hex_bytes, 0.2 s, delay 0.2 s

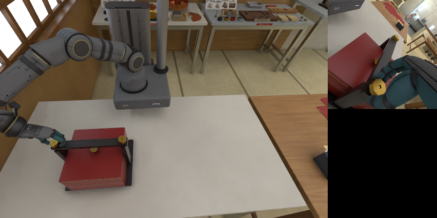R -371 539 280, 0 100 0, 100 0 -1, 36, tips 13 15 105, 20 64 105, 6 64 105. Base. Camera 754, 3 77 64, 100 -4 0

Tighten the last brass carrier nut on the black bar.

8047FC7FB800800830BEA8018278008007D38008007D4800800800800
